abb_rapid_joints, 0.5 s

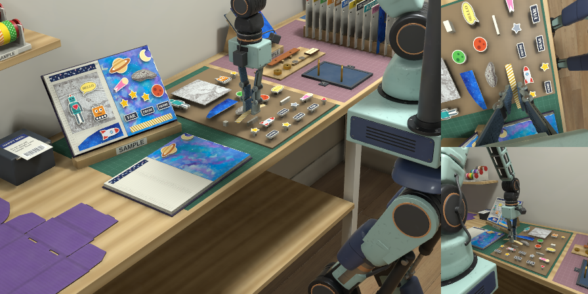R joints -20 29 -11 120 11 32 91, 435 77 65, 0 0 -100, -100 0 0, 15. Torso joints 354. Base. Camera -633 1444 917, 57 -66 -49, -77 -63 -4
MoveAbsJ [-20.2,29.4,-11.1,120.2,10.7,31.6,91.2], vmax, fine, tool0;
g_MoveTo 14.7;
Set_torso [354.2];
Set_base [0.0,0.0,0.0];

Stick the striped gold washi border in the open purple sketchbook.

MoveAbsJ [-35.7,27.0,-11.5,121.0,9.7,33.6,106.1], vmax, fine, tool0;
g_MoveTo 10.0;
Set_base [-0.1,0.0,0.0];
